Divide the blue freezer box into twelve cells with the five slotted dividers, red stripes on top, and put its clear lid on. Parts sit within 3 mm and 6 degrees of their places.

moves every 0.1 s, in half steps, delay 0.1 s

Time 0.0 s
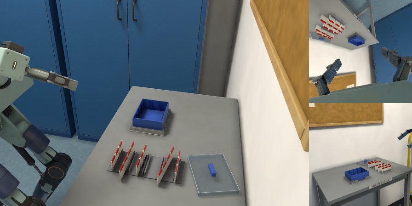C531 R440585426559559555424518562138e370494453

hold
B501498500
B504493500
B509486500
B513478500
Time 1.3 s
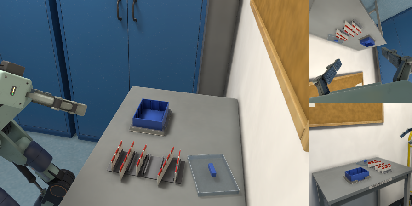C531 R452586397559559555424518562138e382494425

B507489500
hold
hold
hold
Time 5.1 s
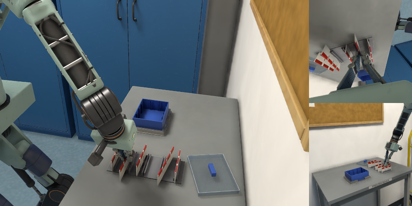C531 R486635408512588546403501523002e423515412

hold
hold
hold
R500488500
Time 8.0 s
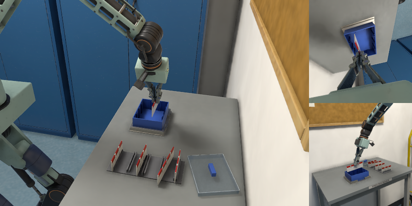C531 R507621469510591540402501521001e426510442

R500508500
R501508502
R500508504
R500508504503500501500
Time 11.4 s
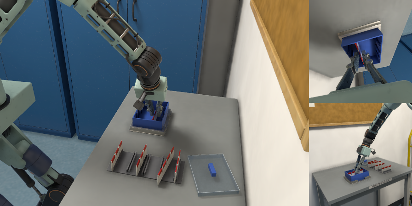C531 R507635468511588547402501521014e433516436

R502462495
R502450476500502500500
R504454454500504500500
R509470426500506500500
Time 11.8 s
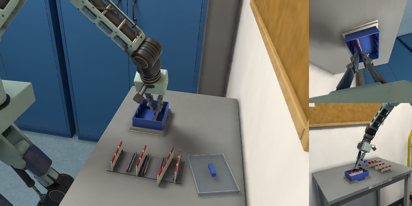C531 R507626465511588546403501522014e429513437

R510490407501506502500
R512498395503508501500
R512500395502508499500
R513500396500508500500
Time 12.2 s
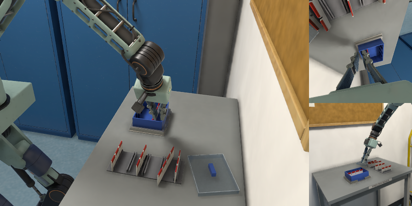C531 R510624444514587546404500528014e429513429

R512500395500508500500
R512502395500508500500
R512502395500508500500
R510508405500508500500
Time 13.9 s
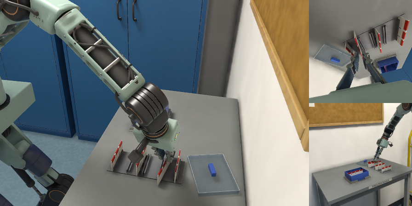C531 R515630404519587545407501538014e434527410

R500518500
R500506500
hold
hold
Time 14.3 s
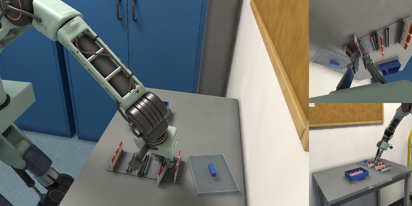C531 R515636404519587545407501538014e436529409

R500500500500500500486
hold
hold
hold
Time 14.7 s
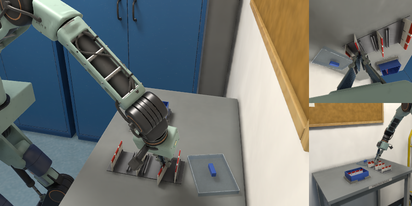C531 R515635404519587545407501538002e436529409

hold
hold
R500496500
R500480500
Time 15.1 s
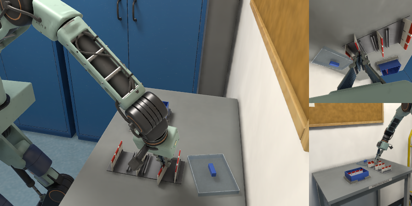C531 R515635404519587545407501538001e436529409

R499460503
R497442511
R494436522501498502500
R489448545498496501500
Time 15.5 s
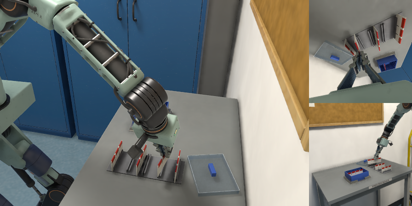C531 R514626406519587545407501538001e433525411

R484470569498494501500
R481484589498492501500
R480492594498492501500
R477496598497492502500
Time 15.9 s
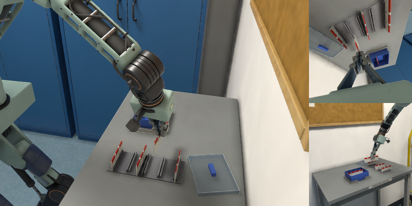C531 R511620419517588545406501534001e429516419

R477496598497492502500
R478496600498492501500
R477496598498492501500
R477494598498492501500
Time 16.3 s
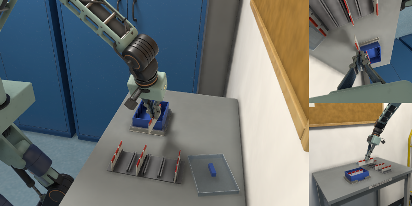C531 R506619441514589543404501528001e424510429

R477496598497494502500
R479500590498494501500
R482506579498494501500
R487512558499494503500
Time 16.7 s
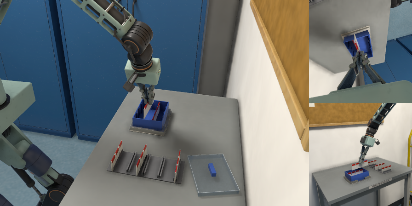C531 R501618462511590542403501523001e421506438

R492516534
R498512513
R499504503502500499500
hold
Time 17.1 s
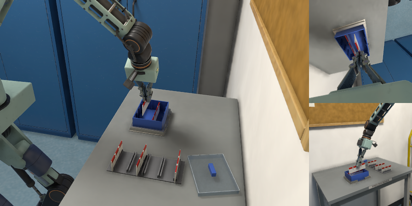C531 R499621470509590542402500521001e421506441

hold
hold
R500502500
R500506500
R500508500
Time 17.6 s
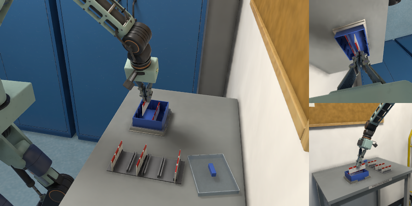C531 R499621470509590542402500521001e421506441

R501508502
R502508503
R503508505
R501508502503500498500
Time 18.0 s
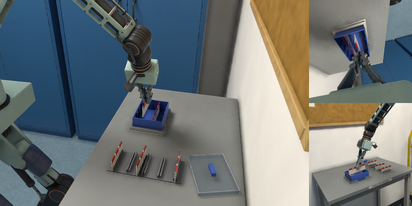C531 R499623471509590542402500521001e422507441

R499508498508500498500
R499510498508500498500
R499512498506500499500
R499510498504500500500
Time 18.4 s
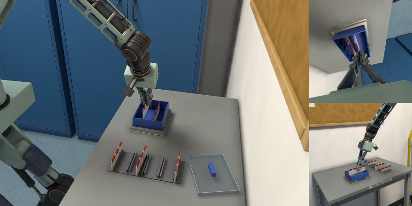C531 R499625470510588546402501521001e423508439

R499510498
R499510498
R499510498
R500510500
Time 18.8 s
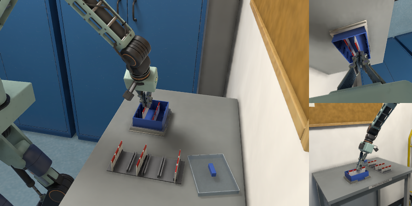C531 R499627470510587548402500521001e425509437

R500512500
R500510500
R499510498
R499510498
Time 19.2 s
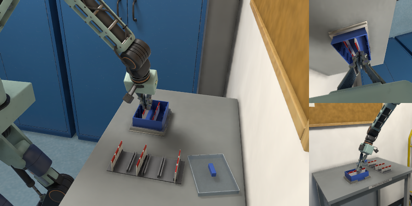C531 R499630470510587548402500521001e426510437

R502510499
R502510499
R500510500
R500510500
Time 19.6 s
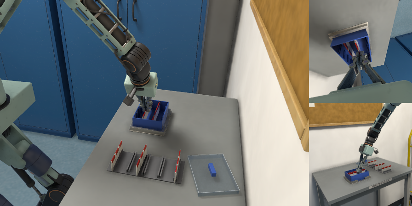C531 R499632470510587548402500521001e427511437

R500510500
R500510500
R500510500
R500506500
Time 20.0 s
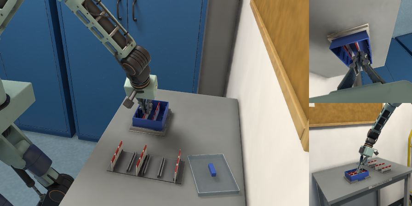C531 R499634470510587548402500521001e428512436

hold
hold
R500502500500500500517
hold
hold
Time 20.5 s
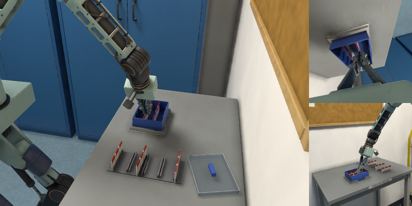C531 R499635470510587548402500521003e429512436

hold
hold
hold
R500490500
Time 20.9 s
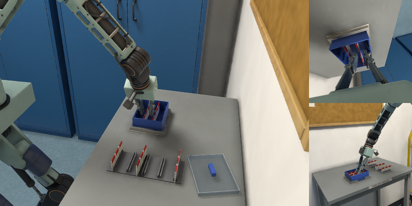C531 R499635470510587548402500521023e429512436

R499470498498500501500
R497456490492500502500
R492450477483500503500
R483460461477500504500
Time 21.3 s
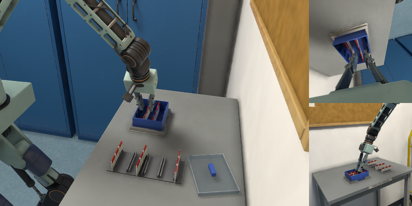C531 R498628468510589544402500521023e425509438

R477480442470500508500
R472494431465500508500
R472500426464498509500
R471500424464498509500
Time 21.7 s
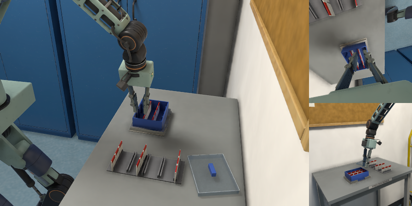C531 R493624456506597523402501521023e419504444

R471502424464500509500
R469502425464500509500
R469500425463500507500
R470500423463500507500
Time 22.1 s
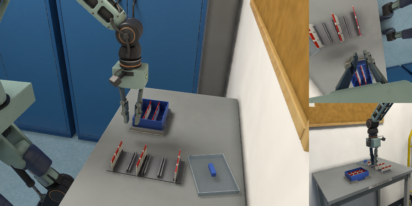C531 R487624439500600496402500520023e416503449

R471500424464500509500
R472506426464500509500
R475512436465500508500
R479518450470500508500
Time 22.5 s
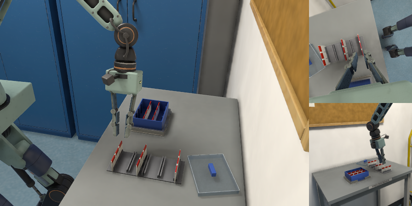C531 R481624423494595470402501520023e416503455

R487524468478500506500
R494520485488500502500
R499510494494500501500
R500502500
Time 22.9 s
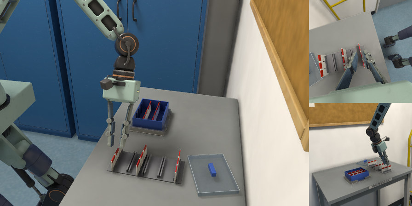C531 R478629416491590457402500520023e420507460

hold
hold
R500512500e506502494
R500524500
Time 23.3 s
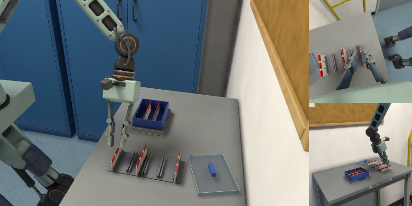C531 R478629416491590457402500520023e420507461

R500530500
R499526503
R498516501
hold
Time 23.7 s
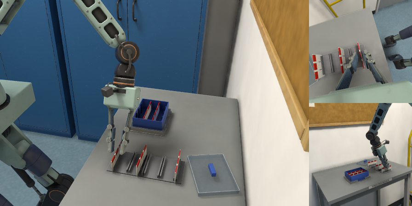C531 R478635417491590457402500520023e424510461

hold
R500500500
R500500500500500500477
hold
hold
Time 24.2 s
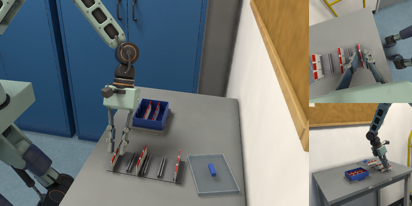C531 R478635417491590457402500520021e424510461

hold
R500496500
R500478500
R501456502500498500500
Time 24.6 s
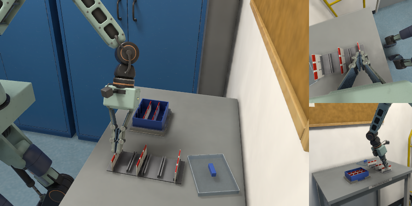C531 R478635417491590457402500520001e424510461

R504438507500492500500
R506434515500484500500
R512454530498474501500
R517476543497466499500
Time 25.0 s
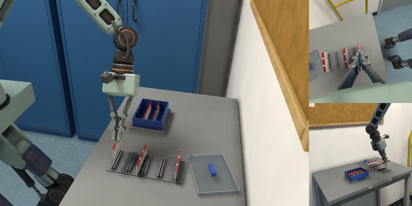C531 R479622418494590457401501514001e416504459

R521492553497464499500
R522496554497462499500
R524498555499462498500
R522496554499464498500
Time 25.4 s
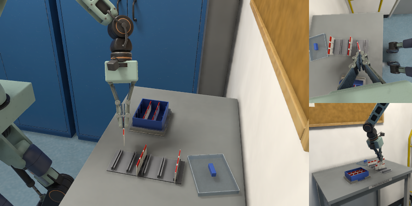C531 R483619429507589455401501486001e410501462

R522496554499462498500
R522498554499462498500
R522498554499464498500
R522498556499462498500
